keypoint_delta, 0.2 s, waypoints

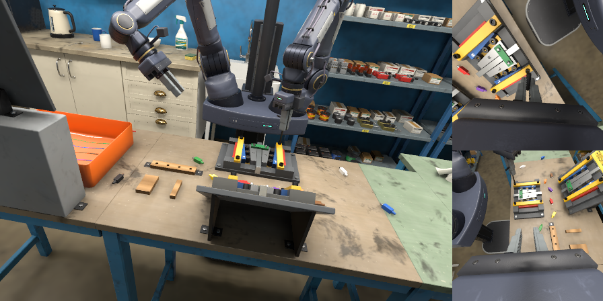R -121 272 766, 70 70 -9, -13 0 -99, 24. L 234 366 780, 3 100 -4, 72 0 69, 6. Base. Camera 487, 5 52 85, 100 -10 0

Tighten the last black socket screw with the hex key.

R500500500 L502501500496499488494499512 B500500500
